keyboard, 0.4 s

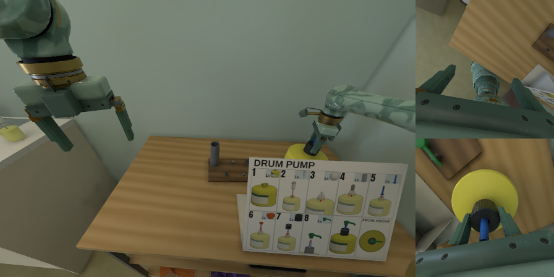R 451 389 449, 1 100 -1, 37 1 93, 51. L -234 184 235, 0 100 0, 96 0 29, 110. Base. Camera 547, 0 61 79, 100 0 0

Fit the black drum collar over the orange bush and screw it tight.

R> e6 z13
